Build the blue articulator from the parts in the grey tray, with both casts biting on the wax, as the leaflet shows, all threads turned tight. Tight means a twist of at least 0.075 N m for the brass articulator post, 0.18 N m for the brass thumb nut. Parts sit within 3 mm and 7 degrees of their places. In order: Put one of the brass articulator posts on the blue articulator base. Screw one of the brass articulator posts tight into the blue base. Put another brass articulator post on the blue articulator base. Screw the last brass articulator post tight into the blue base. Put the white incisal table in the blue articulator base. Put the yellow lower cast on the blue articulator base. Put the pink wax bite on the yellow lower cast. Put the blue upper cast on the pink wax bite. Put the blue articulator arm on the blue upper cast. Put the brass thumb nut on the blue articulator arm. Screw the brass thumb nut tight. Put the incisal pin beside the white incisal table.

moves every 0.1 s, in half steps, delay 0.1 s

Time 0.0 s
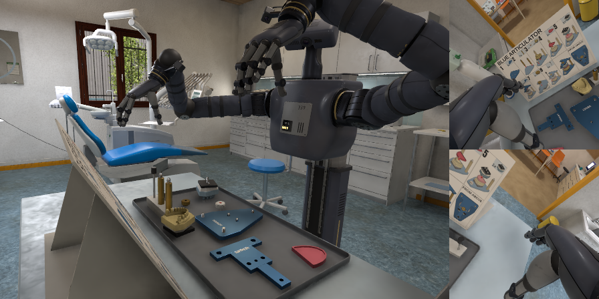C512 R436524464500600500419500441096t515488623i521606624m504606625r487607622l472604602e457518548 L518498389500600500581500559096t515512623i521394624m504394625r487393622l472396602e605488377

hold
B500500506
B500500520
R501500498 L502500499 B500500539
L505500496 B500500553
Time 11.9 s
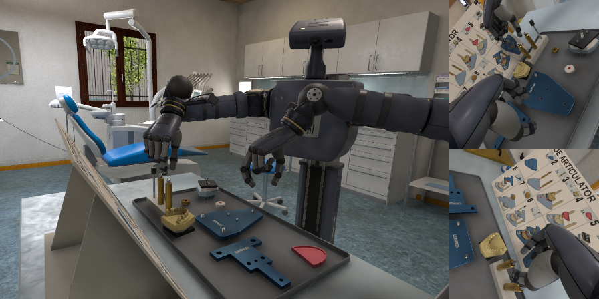C512 R466548417500600500476500403016t515523624i516566625m506543573r490540566l479539559e452520516 L523555413500600499600500501040t515481625i524426626m506426625r490460566l478461559e619515381

Ri499506501r500500501 L472556538501524502500
Rt499494501r500500501l500500501 L481542527500516500500
L488524516500512500500
L494512508
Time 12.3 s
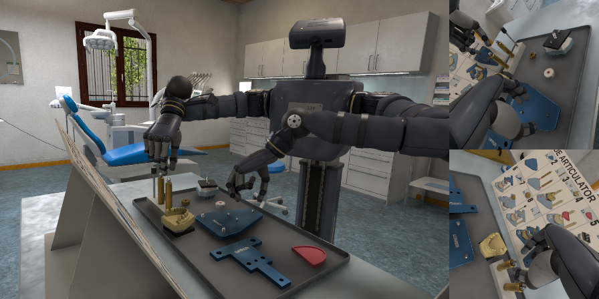C512 R466547417500600500476500403017t515524624i515569625m506543574r490540566l479539559e452519516 L517566420500600500599500485040t515481625i524426626m506426625r490460566l478461559e613520382

hold
hold
hold
hold
R500502500500502500500 L500504500
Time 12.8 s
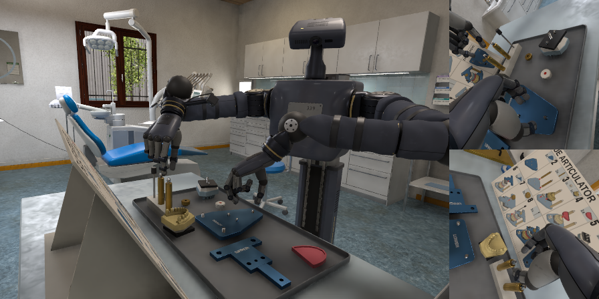C512 R466547417500600500476500403018t515524624i515570625m506543574r490540566l478539559e452519516 L517567421500600500599500483040t515481625i524426626m506426625r490460566l478461559e613520382

R500506500 L500508500
R502512499 L500516500
R502518499 L500524500
R500524500 L500526500
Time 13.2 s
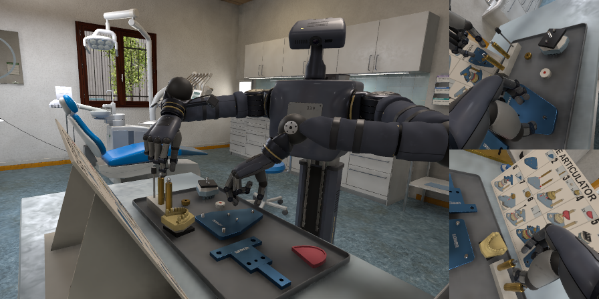C512 R466549417500600500475500403018t515524624i515570625m506543574r490540566l478539559e452520516 L517570420500600500599500483040t515481625i524426626m506426625r490460566l478461559e613522382

R500528500 L500526500
R500528500 L500522500
R500524500 L500518500
R500518500 L499514498
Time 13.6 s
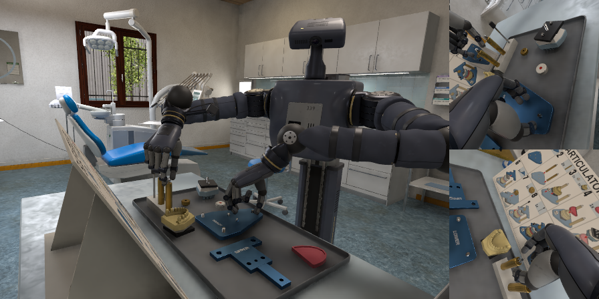C512 R466555417500600501475501403018t515524624i515570625m506543574r490540566l478539559e453523517 L516575421500600500599500483040t515481625i524426626m506426625r490460566l478461559e613524382

R500514500 L502518499i500499500
R498510499 L501522498m501499500
R498508499 Lt500499500
hold
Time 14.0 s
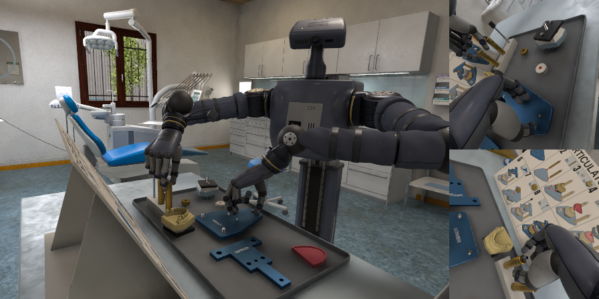C512 R467558417500600500475500403018t515524624i515570625m506543574r490540566l478539559e453524517 L516575421500600500599500483040t515482624i524427625m506426625r490460566l478461559e613524383

Li500498500
Rt500504500i500497500
R497500497t500505500i500496500
Ri500496500
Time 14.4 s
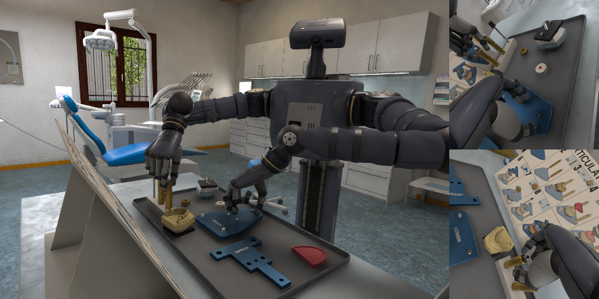C512 R467558417500600500475500403014t515526624i515568625m506543574r490540566l478539559e453524517 L516575421500600500599500483040t515481624i524426625m507426625r490460566l478461559e613524383

Rt500504500i500496500 L501522498t499498500
Rt500503500i500496500 Li500498500
Rt500503500i500495500 Lm500499501
Rt500503500i501495500 Li500497501
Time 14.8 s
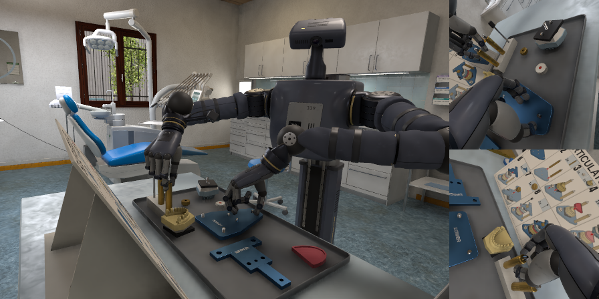C512 R467558417500600500475500403008t515531624i515563625m506543574r490540566l478539559e453524517 L516575421500600500599500483041t515481624i524426625m507426625r490460566l478461559e613524383

Rt500503500i501495500
Rt500504500i500499500 Lm499499501
R499502498500500500500t500502499i500497499 Lt499497501
Rt501506498i501492497m500500498r500500498l501500498
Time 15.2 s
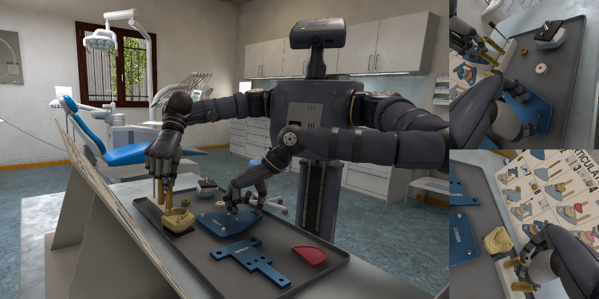C512 R467558417500600500475500403005t515532624i516561626m506543574r490540566l478539559e453524517 L516575421500600500599500483040t515482624i523426625m506426625r490460566l478461559e613525383

Rt501510497i502488496m500500497r500500497
R495502497500500500500m500500497r500500497l501500497 Lm500499500
Rt501511497m500500497r500500497 Lt500497500
R497502497m500500497r500500497l501500498
